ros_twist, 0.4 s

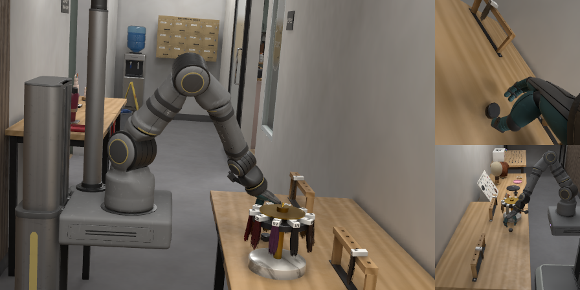R 455 91 54, -1 0 -100, 95 31 -1, 47, tips 13 10 104, 17 69 105, 3 69 105. Base. Camera 146 -1509 594, 9 98 -19, 99 -8 8

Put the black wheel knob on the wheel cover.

twist: {linear: {x: 0.001, y: 0.001, z: -0.015}, angular: {x: 0.00, y: 0.00, z: 0.00}}
gripper: {position: 0.046}
thumb: {thumb_x: 0.000, thumb_y: 0.000, thumb_z: 0.000}
index: {index_x: 0.000, index_y: 0.000, index_z: 0.000}
middle: {middle_x: 0.000, middle_y: 0.000, middle_z: 0.000}
cmd_vel: {linear: {x: 0.000, y: 0.000}, angular: {z: 0.000}}
